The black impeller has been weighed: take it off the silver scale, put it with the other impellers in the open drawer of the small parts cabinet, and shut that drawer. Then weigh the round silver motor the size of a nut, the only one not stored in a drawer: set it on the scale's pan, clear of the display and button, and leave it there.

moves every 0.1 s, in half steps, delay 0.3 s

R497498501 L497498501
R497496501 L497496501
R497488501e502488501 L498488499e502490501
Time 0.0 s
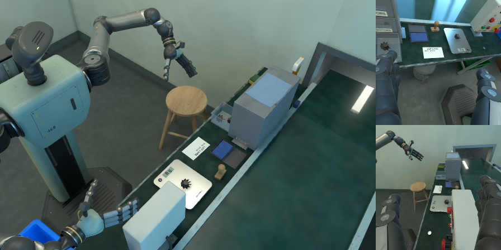C549 R451710370552515584585499448126t500425645i523574647m500574647r477574647e344721339 L497737538531560426419477447126t500576645i523426647m500426647r477426647e400715604

R496478499e500478500 L498478499e502478501
R496468499e500468500 L497468501e500468500
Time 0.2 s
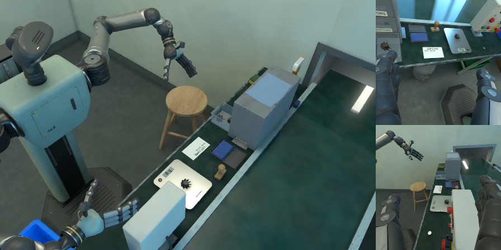C549 R451710370552515584585499448126t500425645i523574647m500574647r477574647e344721339 L497737538531560426419477447126t500576645i523426647m500426647r477426647e400715604

R496460501e502464501 L496458501e502464501
R497450501e504456501 L496450499e504458501
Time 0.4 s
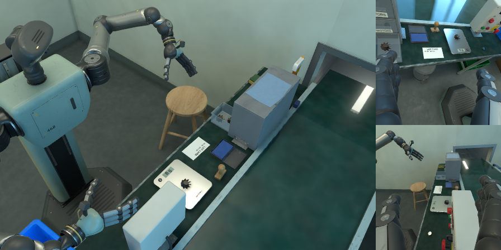C549 R451708370552515584585499448126t500425645i523574647m500574647r477574647e344721339 L497735538531560426419477447126t500576645i523426647m500426647r477426647e400714604

R497450501e504454499 L498450499e504456501
R498456499e502458501 L497456501e502458501
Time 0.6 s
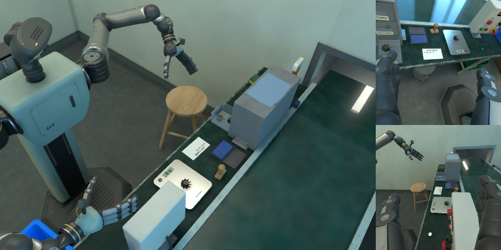C549 R451704370552515584585499448126t500425645i523574647m500574647r477574647e344717339 L497731538531560426419477447126t500576645i523426647m500426647r477426647e400710604

R498462499e500462500 L497462501e502462501
R497464501e500464500 L497464501e502466501
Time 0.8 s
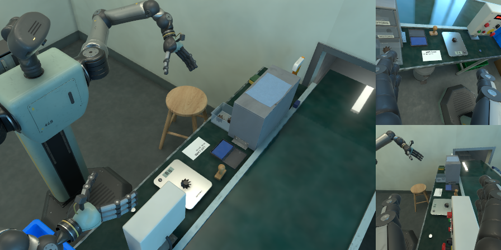C549 R451699370552515584585499448126t500425645i523574647m500574647r477574647e344712339 L496726538531560426419477447126t500576645i523426647m500426647r477426647e400706604

R496464501e500464500 L498464499e502466501
R496464501e502464501 L498464499e502464501
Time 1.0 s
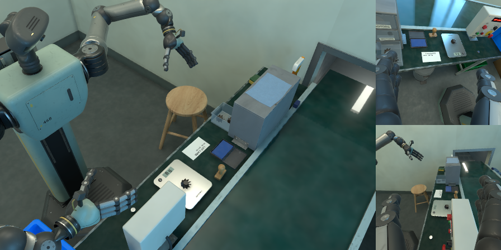C549 R451694370552515584585499448126t500425645i523574647m500574647r477574647e344708339 L497721538531560426419477447126t500576645i523426647m500426647r477426647e400701604

R497456501e502460501 L497456501e502458501
R497460501e502462501 L497458501e500462500
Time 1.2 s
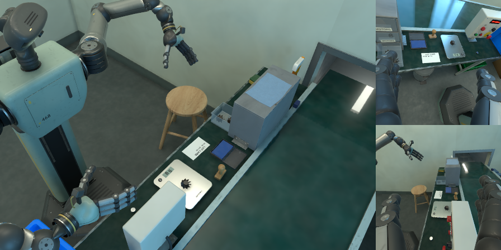C549 R451690370552515584585499448126t500425645i523574647m500574647r477574647e344704339 L497717538531560426419477447126t500576645i523426647m500426647r477426647e400697604

R496468501e500466500 L496466501e500468500
R498462499e502462501 L496464499e500464500
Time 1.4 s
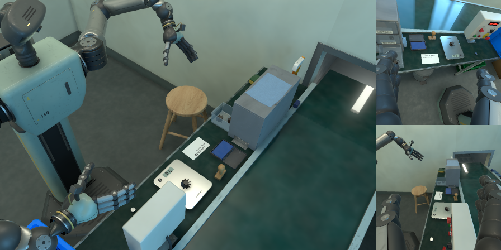C549 R451686370552515584585499448126t500425645i523574647m500574647r477574647e344700339 L497713538531560426419477447126t500576645i523426647m500426647r477426647e400693604

R498460499e502462501 L498462499e502462501
R497464501e502466501 L497464501e502466501
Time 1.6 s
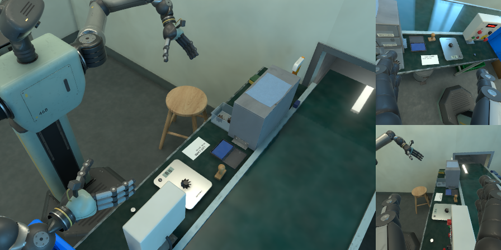C549 R451682370552515584585499448126t500425645i523574647m500574647r477574647e344696339 L497709538531560426419477447126t500576645i523426647m500426647r477426647e400689604

R496466501e502466501 L497466501e502468501
R496462501e500462500 L497462501e502462501
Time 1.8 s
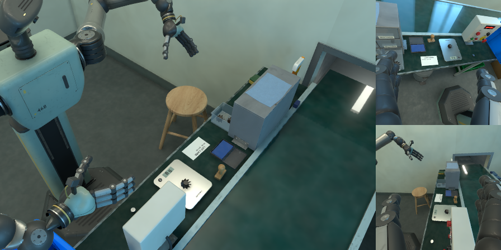C549 R451678370552515584585499448126t500425645i523574647m500574647r477574647e344692339 L497705538531560426419477447126t500576645i523426647m500426647r477426647e400685604

R497460501e500460500 L498458499e502460501
R497464501e502464501 L496462501e502464501
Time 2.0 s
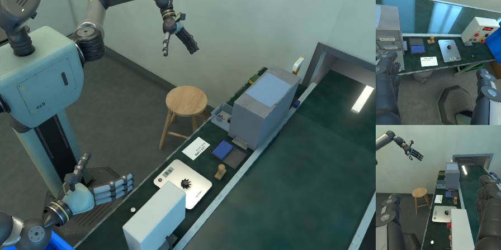C549 R451675370552515584585499448126t500425645i523574647m500574647r477574647e344688339 L497702538531560426419477447126t500576645i523426647m500426647r477426647e400681604

R496462501e502462501 L496462501e502464501
R496456499e502456501 L498458499e502458501
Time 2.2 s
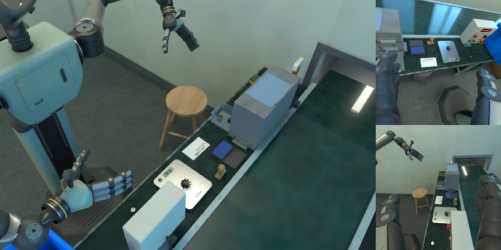C549 R451670370552515584585499448126t500425645i523574647m500574647r477574647e344684339 L497697538531560426419477447126t500576645i523426647m500426647r477426647e400677604

R498454499e502454501 L498454499e502454501
R497458501e500458500 L497458501e500458500
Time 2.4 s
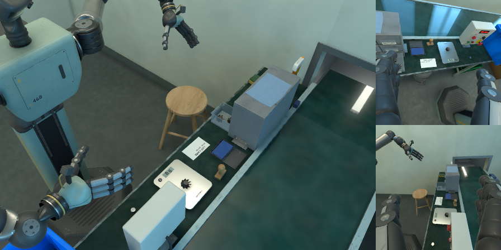C549 R451666370552515584585499448126t500425645i523574647m500574647r477574647e344680339 L496693538531560426419477447126t500576645i523426647m500426647r477426647e400673604

R496466501e500466500 L497466501e500466500
R496476501e500472500 L497474501e500472500
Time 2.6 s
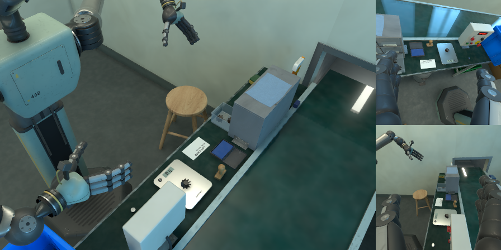C549 R451661370552515584585499448126t500425645i523574647m500574647r477574647e344675339 L497688538531560426419477447126t500576645i523426647m500426647r477426647e400669604

R497484501e500480500 L496484499e500480500
hold
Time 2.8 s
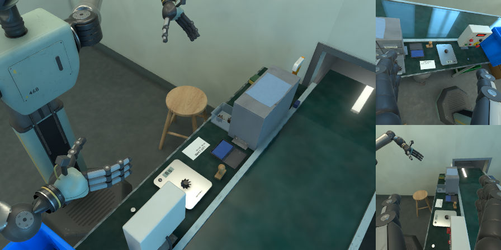C549 R451657370552515584585499448126t500425645i523574647m500574647r477574647e344670339 L497684538531560426419477447126t500576645i523426647m500426647r477426647e400664604

L497498501
hold
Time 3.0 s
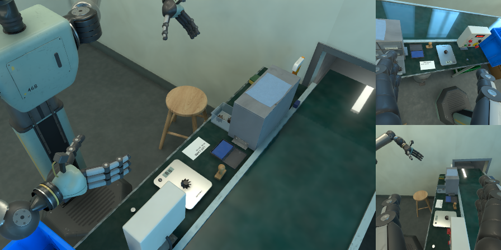C549 R451655370552515584585499448126t500425645i523574647m500574647r477574647e344667339 L497682538531560426419477447126t500576645i523426647m500426647r477426647e400661604

hold
hold
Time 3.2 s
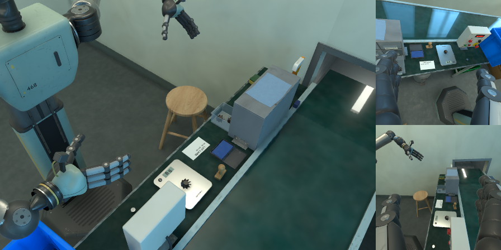C549 R451655370552515584585499448126t500425645i523574647m500574647r477574647e344666339 L496682538531560426419477447126t500576645i523426647m500426647r477426647e400660604

Li500499500r500499500
Li500492496r500492496
Li500483492r500483492
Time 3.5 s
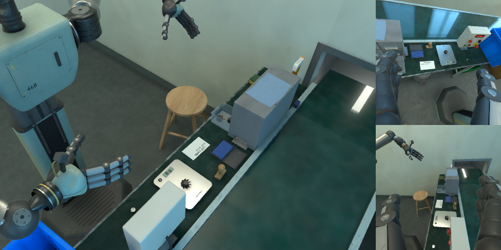C549 R451655370552515584585499448126t500425645i523574647m500574647r477574647e344666339 L497682538531560426419477447126t500576645i523426647m500426647r477426647e400660604

Li500481489r500481489
hold
Li500492493r500492493
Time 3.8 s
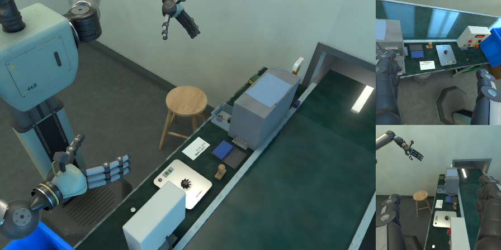C549 R451655370552515584585499448126t500425645i523574647m500574647r477574647e344666339 L497682538531560426419477447126t500576645i523424646m500426647r477424646e400660604

Li500493494r500493494
hold
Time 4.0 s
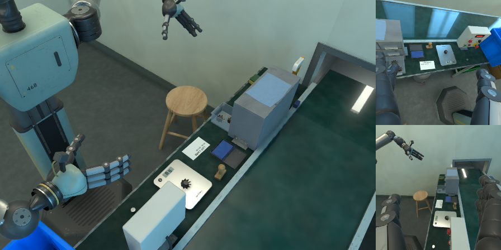C549 R451655370552515584585499448126t500425645i523574647m500574647r477574647e344666339 L497682538531560426419477447126t500576645i523408638m500426647r477408638e400660604

hold
L499512489503506499500t500497500i500491492m500503500r500491492
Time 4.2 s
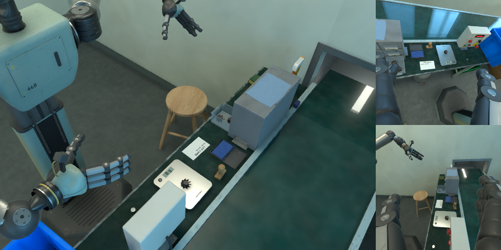C549 R451655370552515584585499448126t500425645i523574647m500574647r477574647e344666339 L497682538531560426419477447126t500576645i523409638m500426647r477409638e400660604

L502530475504514499500t500493500m500507500
L505552458508522501500t500490500m500510500
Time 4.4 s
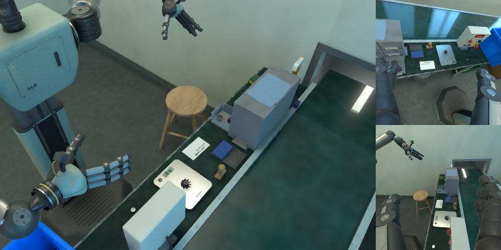C549 R451655370552515584585499448126t500425645i523574647m500574647r477574647e344666339 L497682538531560426419477447126t500576645i523406637m500426647r477406637e400660604

L508568444510528501500t500489500m500510500
L511578434511532499500t500490500m500510500
